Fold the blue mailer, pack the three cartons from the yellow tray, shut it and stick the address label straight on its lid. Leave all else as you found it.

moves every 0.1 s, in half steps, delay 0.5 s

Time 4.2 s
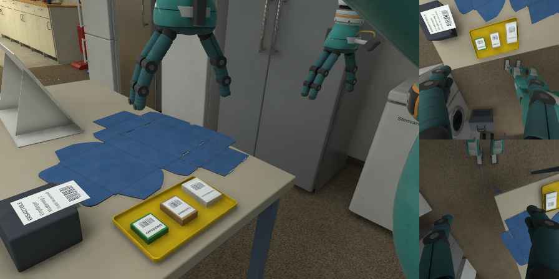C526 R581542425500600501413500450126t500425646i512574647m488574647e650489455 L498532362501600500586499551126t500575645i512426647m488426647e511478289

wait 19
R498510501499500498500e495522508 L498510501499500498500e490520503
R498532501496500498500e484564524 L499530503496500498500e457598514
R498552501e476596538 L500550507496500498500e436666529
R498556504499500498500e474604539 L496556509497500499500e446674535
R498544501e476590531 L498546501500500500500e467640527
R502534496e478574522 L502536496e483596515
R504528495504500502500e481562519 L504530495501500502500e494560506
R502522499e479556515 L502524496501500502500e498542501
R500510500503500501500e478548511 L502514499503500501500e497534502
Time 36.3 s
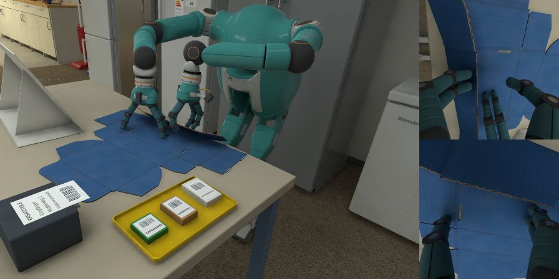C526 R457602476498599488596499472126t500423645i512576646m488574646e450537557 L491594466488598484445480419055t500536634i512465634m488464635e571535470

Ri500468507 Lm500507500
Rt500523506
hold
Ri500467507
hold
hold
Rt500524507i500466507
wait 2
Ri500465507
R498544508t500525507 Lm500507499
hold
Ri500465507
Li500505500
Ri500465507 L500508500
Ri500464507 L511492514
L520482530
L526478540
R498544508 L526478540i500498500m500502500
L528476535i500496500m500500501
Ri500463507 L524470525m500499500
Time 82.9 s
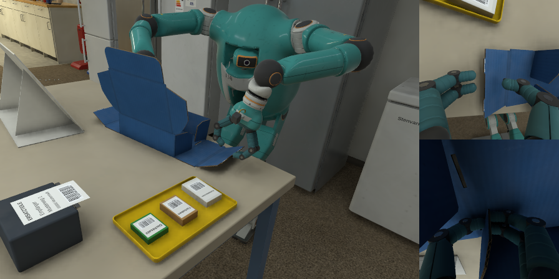C526 R449606480487597480574497433000t500486629i512506628m488501628e444532563 L524594433465594497423473557040t500529629i512472631m488472631e610529466

hold
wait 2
L496528493
L490550492
L484550496
L477536504
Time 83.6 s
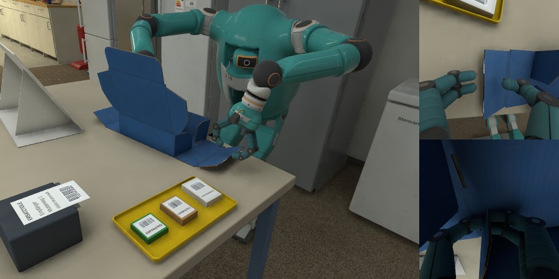C526 R449606480487597480574497433000t500486629i512506628m488501628e444532563 L523594433465594497422473557040t500529629i512472631m488472631e610530466

L469520514
L461508521
L455494527496500493500
L454484528494500490500
L461468521496498498500
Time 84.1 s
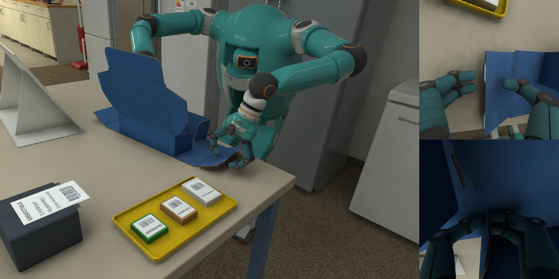C526 R449606480487597480574497433000t500486629i512506628m488501628e444532563 L520603433465594497422473557040t500529629i512472631m488472631e606534466

L472456515502498508500
L475448513508500516500i500502499
L475446513510500520500e518482499
L473446516511500522500e519484500
L469448519513498525500i500502499e516492500
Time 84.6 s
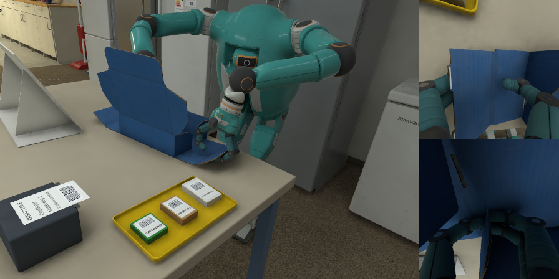C526 R449606480486597480574497433000t500486629i512506628m488501628e444532563 L510599440469595494421478557041t500529629i512471631m488472631e598533465

L460452522516498530500i500502499m500501499
L455464527521498534500i500501500
L450472530523498538500m500502499
L450480530524500537500i500499500
L451488532527502537500i500499500m500502499
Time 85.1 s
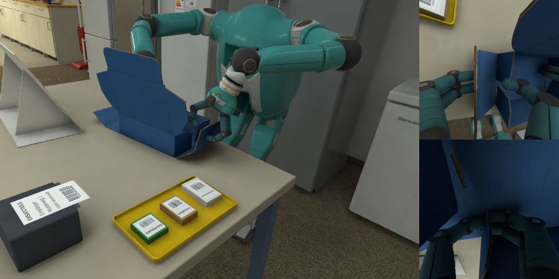C526 R449606480486597480574497433000t500486629i512506628m488501628e444532563 L502582446449586502428455553041t500529629i512472630m488471631e603529465

L457500526526502536500m500502500
L484520505525506527500m500502500
L511534484523510519500
L521544480515512505500
L519550481503510493500m500498501
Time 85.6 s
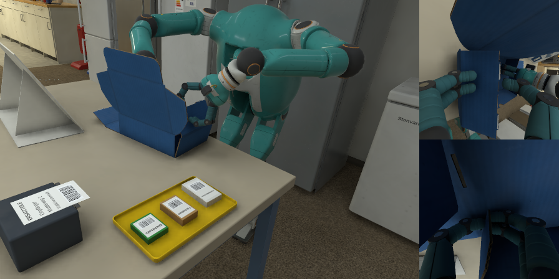C526 R449606480486597480574497433000t500486629i512506628m488501628e444532563 L490574455425564518447426541040t500529629i512472630m488472630e605537466

L516552484497508488500m500496502
L517556485497506488500m500494503
L515546486497492502500m500495503
L514534485496478516500
L517530485500476523500m500500499
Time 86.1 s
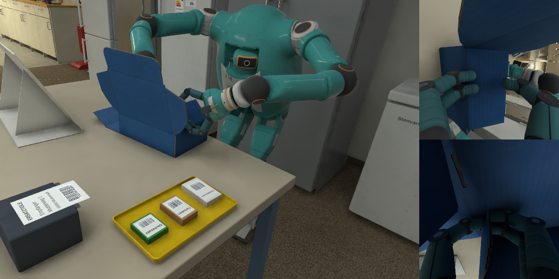C526 R449606480486597480574497433000t500486629i512506628m488501628e444532563 L491580454420550532459414532038t500529629i512472630m488477628e605549468

L513528487503480524500m500501499
L502522492493482509500
L490510499484486489500
L484504505480492479500
L480506510480494475500t500501502
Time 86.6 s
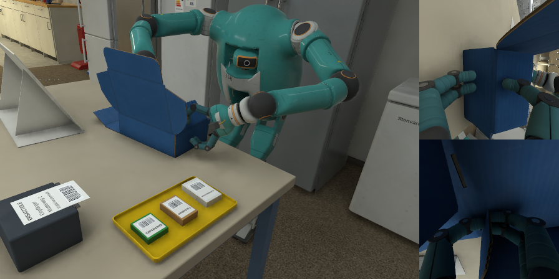C526 R449606480486597480574497433000t500486629i512506628m488501628e444532563 L496590450414545523462412529041t500530629i512472630m488471631e612556471

L477510512479496473500e468422477
L475512513480498475500t500504505e461432482
L478516511489500481500t500506507e468462489
L485518509497500490500t500509509e481488495
Lt500510509
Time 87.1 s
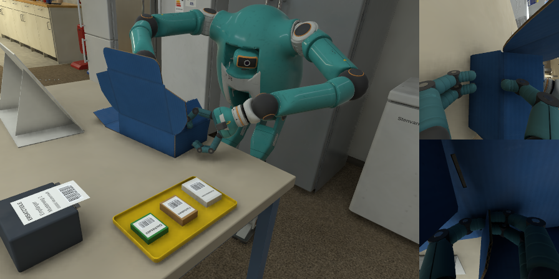C526 R449606480486597480574497433000t500486629i512506628m488501628e444532563 L496591450415552506453419536037t500526626i512472630m488472630e615548469

Lt500512510
Lt500514510
Lt500515511
Lt500516511
Lt500518511
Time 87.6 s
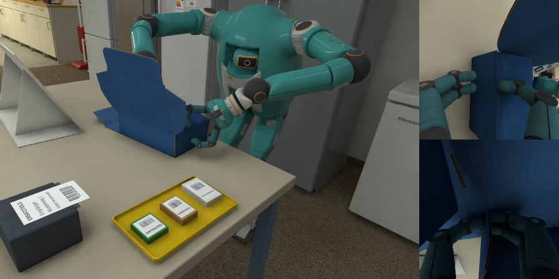C526 R449606480486597480574497433000t500486629i512506628m488501628e444532563 L495591450420561500445428542033t500522624i512472630m488472630e612538467

Lt500519511
Lt500519511
R504540500 Lt500519510
hold
Lt500519509
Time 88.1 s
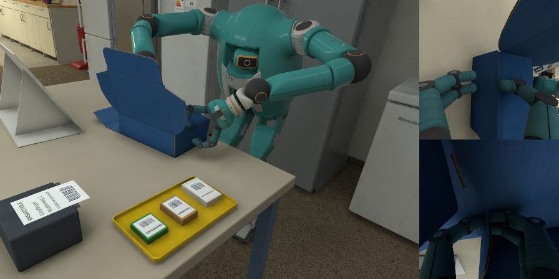C526 R449606480486597480574497433000t500486629i512506628m488501628e444532563 L496591450420561500445428542035t500524626i512472630m488472630e612538467

hold
Lt500519508
hold
L479516508503504498500t500519508
L485514502511506503500
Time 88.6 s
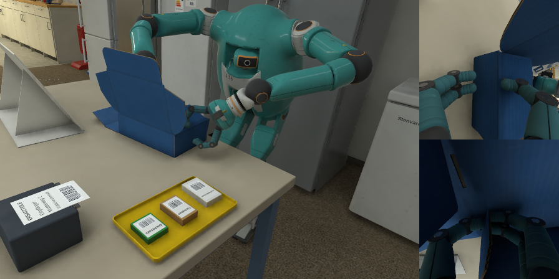C526 R448606480486597480574497433000t500486629i512506628m488501628e444532563 L496591450420560499445428542039t500528629i512472630m488472630e612538467

L489510497516508504500
L494504494517512506500
L498494489518514503500t500504501
L497484495519516500500t500497499
L493482500513516499500t500493498
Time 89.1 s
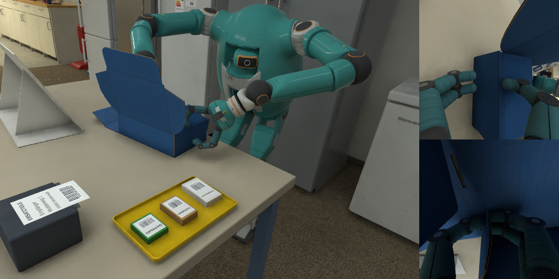C526 R448606480486597480574497433000t500486629i512506628m488501628e444532563 L496591450419559504448425540043t500532631i512472630m488472630e613541467

L493492500t500492498
Lt500492497
Lt500491497
Lt500492497
Lt500493497
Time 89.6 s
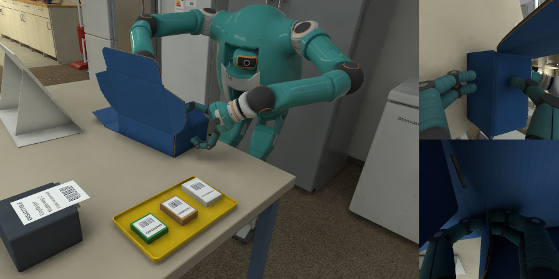C526 R448606480486597480574497433000t500486629i512506628m488501628e444532563 L495587450419554524455417534053t500542635i512472630m488472630e609547468

Lt500495497
Lt500496498
hold
L500506496
hold
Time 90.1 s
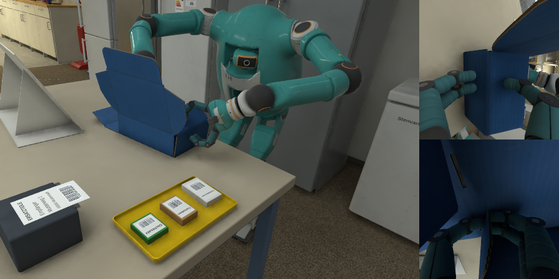C526 R448606480486597480574497433000t500486629i512506628m488501628e444532563 L495587450419554524455417534042t500531631i512472630m488472630e609547468

L498506497
L498506497t500500501
hold
L498506497502500499500t500501501
L495500499504502502500
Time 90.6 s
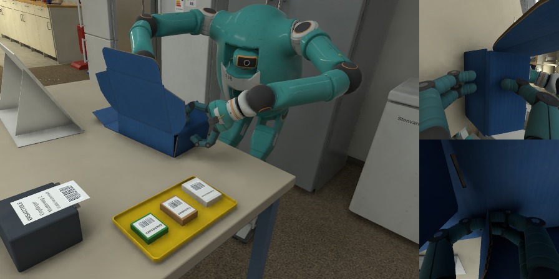C526 R448606480486597480574497433000t500486629i512506628m488501628e444532563 L495587450419554524455417534038t500527629i512472630m488472630e609547468

L490496499507504503500
L490498499495500491500t500501500
L492504498480496479500
L495508499475494473500t500502500
L495510499475494473500t500501501
L495512499475494473500
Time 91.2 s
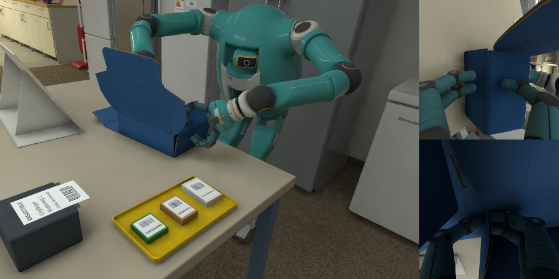C526 R448606480486597480574497433000t500486629i512506628m488501628e444532563 L495587450419553526456416533039t500528629i512472630m488472630e608548468

L492512498475494473500
L493510497484496481500
hold
L498510497499498498500
hold
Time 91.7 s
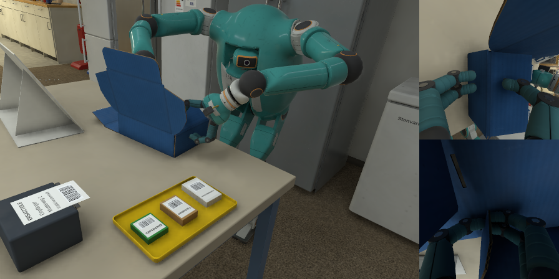C526 R448606480486597480574497433000t500486629i512506628m488501628e444532563 L494587451430571511440434545041t500530629i512472630m488472630e604535466

Lt500499500
hold
L499508494t500498501
L505508492504502502500
L512510488509500507500
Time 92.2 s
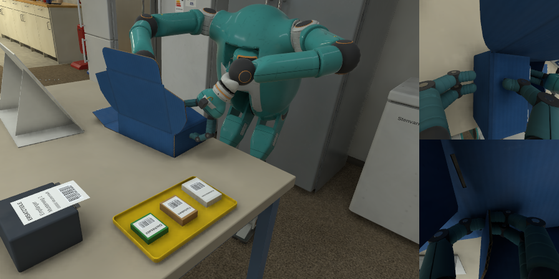C526 R448606480486597480574497433000t500486629i512506628m488501628e444532563 L493588451438578501433445550041t500530629i512472630m488472630e602531465

L514514485505498504500
L512516486497498499500
L505518492489498493500t500498500
L497520499480494486500
L490520503477492486500e473474498
L490522503476492487500e476480498
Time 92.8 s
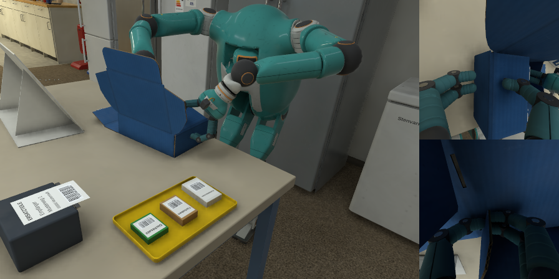C526 R448606480486597480574497433000t500486629i512506628m488501628e444532563 L495588450435576504434442548041t500530630i512472630m488472630e604533466

L496522500482494490500
Lt500498502
L501524495
hold
hold
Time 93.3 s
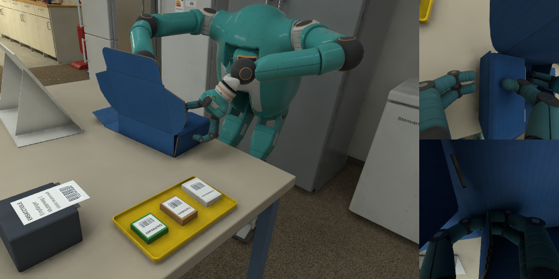C526 R448606480486597480574497433000t500486629i512506628m488501628e444532563 L495589450441580488428454553040t500529628i512472630m488472630e601527465

L499508503505496492500t500498503
L499492514509490488500
L507490531511480484500t500498502
L519496543514468480500
L525500546514464477500
L526502547514464477500
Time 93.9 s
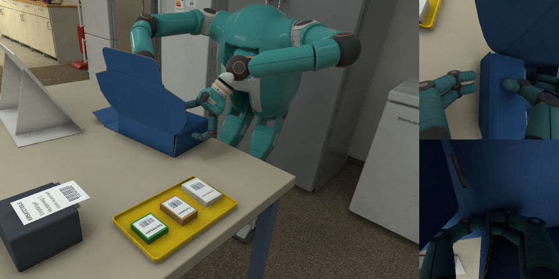C526 R448606480486597480574497433000t500486629i512506628m488501628e444532563 L495589450443580483426459554041t500530629i512472630m488472630e600526465

L524502548516464476500t500501500
L523500547516464476500e461480505
L520500544515462479500t500502499
L514502538516458484500t500502500
L508504528516454495500
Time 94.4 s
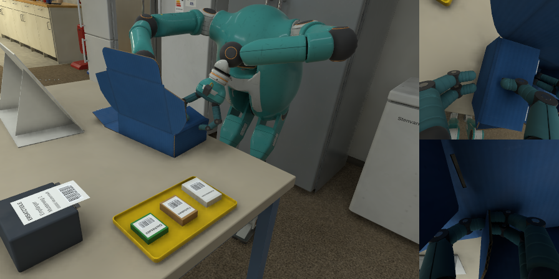C526 R448606480486597480574497433000t500486629i512506628m488501628e444532563 L500586460462590480410468529038t500527631i512472630m488472630e595522465

L501506518515448505500t500501500
L498508513515446510500t500501500
L495508510513448513500
L491510508510450520500
L489510509508450525500e521508497
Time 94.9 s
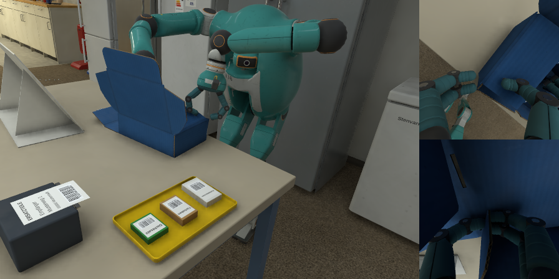C526 R448606480486597480574497433000t500486629i512506628m488501628e444532563 L507586473485598484402483489040t500529630i512472630m488472630e588519466

L489512504504452530500e524510497
L488512503502458531500e524514497
L491508501501474521500
L495506499
hold
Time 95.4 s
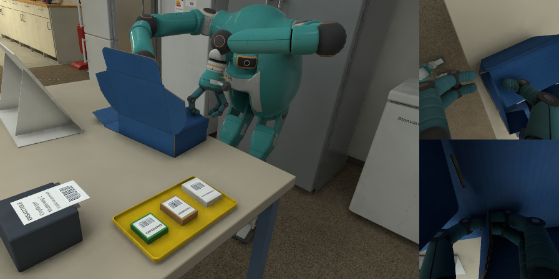C526 R448606480486597480574497433000t500486629i512506628m488501628e444532563 L506587477479597487423475442040t500529629i512472630m488472630e591521466

L497504495502500499500
hold
hold
L499510494485500509500
L498512492470500520500
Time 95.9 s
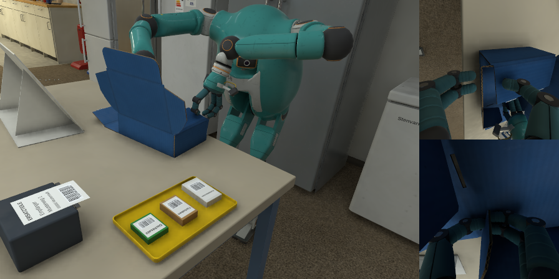C526 R448606480486597480574497433000t500486629i512506628m488501628e444532563 L504587479466592481446464424040t500529629i512472630m488472630e594523465

L496514489468502524500
L493514485468502524500
L493514485468500521500
L493512485472500519500t500499500
L499512487484500512500t500499500
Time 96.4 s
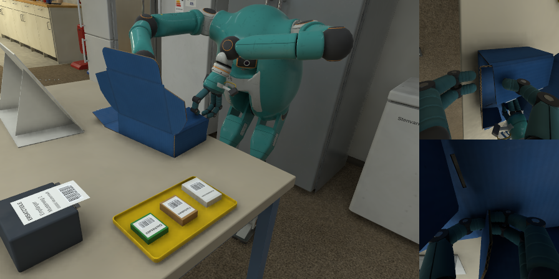C526 R448606480486597480574497433000t500486629i512506628m488501628e444532563 L504588478461588474448455428041t500530629i512472630m488472630e595525465

L503514489t500499501
L502516492i500501501
L500520493e500502500
L500524493
L498524492
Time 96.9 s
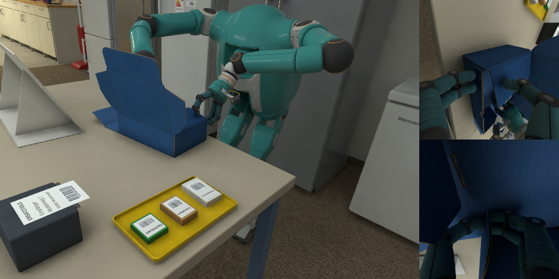C526 R448606480486597480574497433000t500486629i512506628m488501628e444532563 L503590475445568452459428444041t500530629i512471630m488472630e598533465

L498522492
Lt500498500
hold
hold
hold
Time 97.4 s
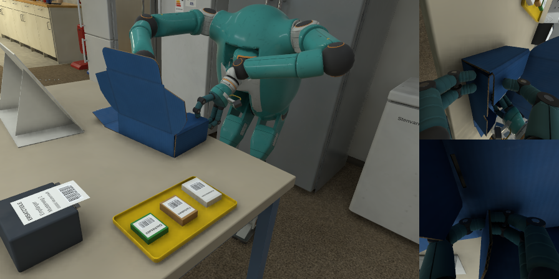C526 R448606480486597480574497433000t500486629i512506628m488501628e444532563 L503593474444567451460426445041t500530630i512472631m488472630e598534465

hold
L499510494t500498500
L501512495506500494500
L505510497521502480500
L508502502538504466500t500497500
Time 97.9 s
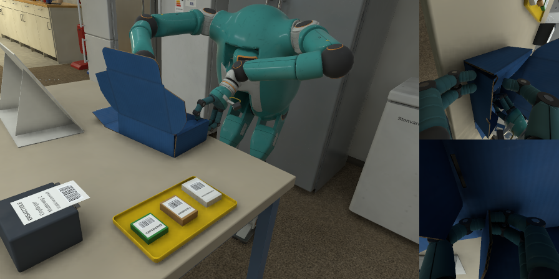C526 R448606480486597480574497433000t500486629i512506628m488501628e444532563 L503593474444567451460426445041t500530630i512472631m488472630e598535465

L510498505548506459500
L510496505549508457500e478450502
L513498502536516459500t500495499e476464503
L513500499525526464500t500494499
L512502493509540469500
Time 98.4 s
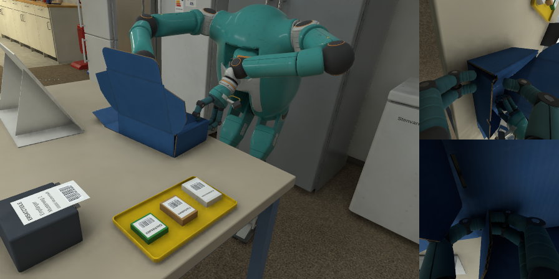C526 R448606480486597480574497433000t500486629i512506628m488501628e444532563 L504593475453580462450440437042t500531630i512472631m488472630e597529465

L512506488497552472500t500495499
L511506484492558475500
L510506482490558476500
L509506480489556481500
L506506480487556487500
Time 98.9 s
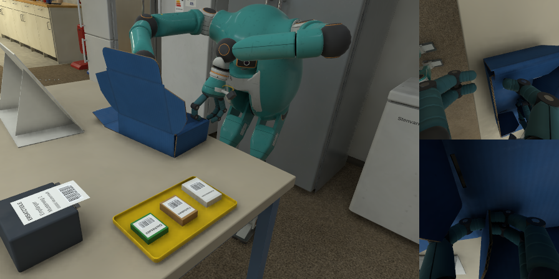C526 R448606480486597480574497433000t500486629i512506628m488501628e444532563 L507591477479597491423478440040t500529630i512472631m488472630e591521466

L504508479484558493500t500499501
L501508478483558499500t500501502e515492498
L498510478481558504500e524494497
L497512476481558511500t500502503e537502496
L494514475487548522500t500503503
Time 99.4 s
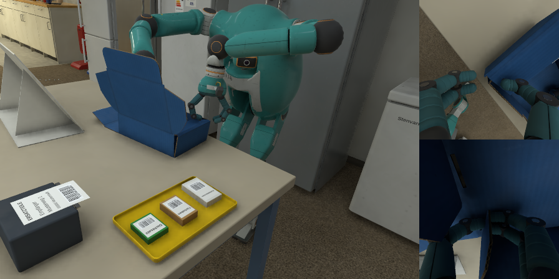C526 R448606480486597480574497433000t500486629i512506628m488501628e444532563 L510590473491599487401490491037t500526628i512472631m488472630e587519467

L490518476495538531500
L486524476504526542500t500503503
L484526477511516549500
L491522482508506533500t500502503
Lt500501503
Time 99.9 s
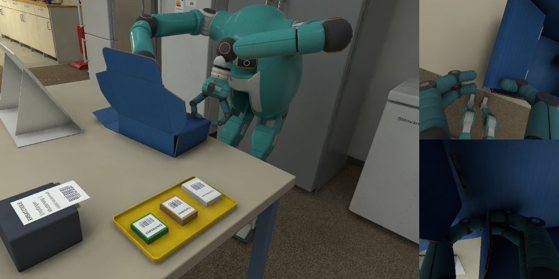C526 R448606480486597480574497433000t500486629i512506628m488501628e444532563 L508590469472594480412482543037t500527628i512472631m488472630e596518466

L498512492500500500500
L498512492t500499502
hold
Lt500498501
L496514493500498500500t500497501
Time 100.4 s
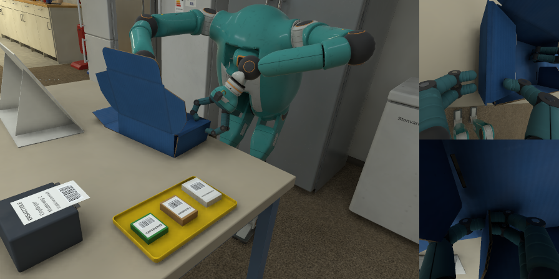C526 R448606480486597480574497433000t500486629i512506628m488501628e444532563 L505592466442581490428455553042t500531630i512472631m488472630e610525466

L484518489499494510500
L472522484497490518500t500496500
L470524478493490516500
L474524472490490511500
L476524468487490506500t500496500
L477524465485490502500e474524499
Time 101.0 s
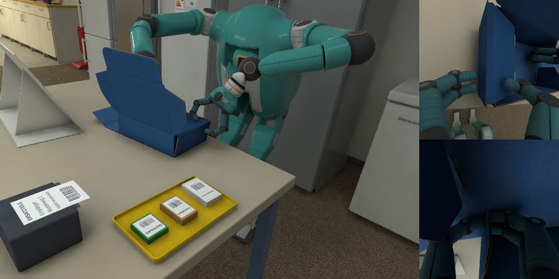C526 R448606480486597480574497433000t500486629i512506628m488501628e444532563 L503592466438578489430452552041t500531630i512472631m488472630e610526466

L474524464479492489500
L471524464472494477500t500495499
L472526465469494472500
L471520468472494473500t500498499i500505499m500504500
L482512478479496477500t500501499m500505500
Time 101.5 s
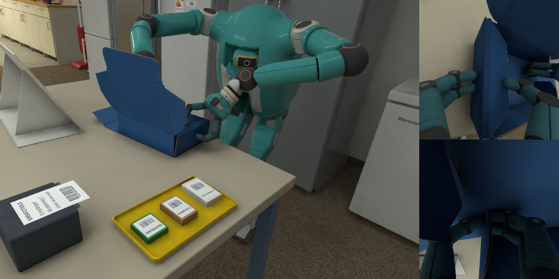C526 R448606480486597480574497433000t500486629i512506628m488501628e444532563 L496595461432569477431449552042t500531630i512472631m488471630e607534466

L494510487485498483500t500502500i500505500m500505500
L499510491490498487500i500505500m500499500
L500512493490500487500i500505500
L500510493490500487500i500505500
L499508491490500487500t500497500i500500499m500501500
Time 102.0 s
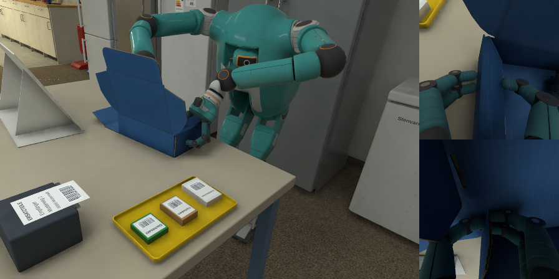C526 R448606480486597480574497433000t500486629i512506628m488501628e444532563 L490599453449574456421479557037t500528629i512475631m488474630e590535466

L499508491490500487500t500489496i500505497m500508497
L501510490490498487500t500482492i500511494m500514494
L503508489492498486500t500479489i500515492m500516492
L504506491493500488500t500486493i500512494m500511495
L501504495494500494500t500489497i500514495m500509498
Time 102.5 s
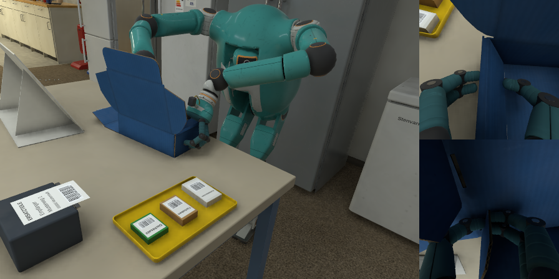C526 R448606480486597480574497433000t500486629i512506628m488501628e444532563 L491601452458574448419494558036t500530630i512481631m488474631e585534467

L500504496t500491498i500514494m500508499
Lt500490498i500516493m500509498
Lt500488496i500517491m500511496
Lt500487495i500518490m500512495
Lt500486494i500519489m500513494
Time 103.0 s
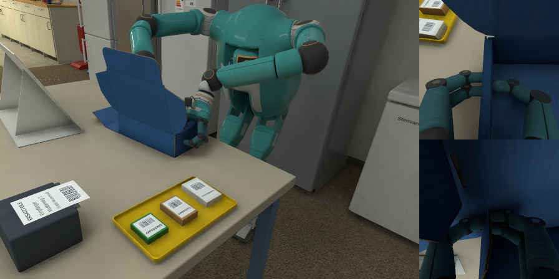C526 R448606480486597480574497433000t500486629i512506628m488501628e444532563 L492601450466574442418507557007t500512624i512488627m488489625e580534468

L496510493499502498500t500487495i500517491m500512494
L496514493494502494500t500491497i500514492m500510495
L496518493490500492500t500494499i500511493m500507496
L497522495489500490500t500498501i500509495m500505497
R505542501 L497524495489502490500t500499502i500508496m500503498
L497528495491502493500t500500501i500507496m500502499
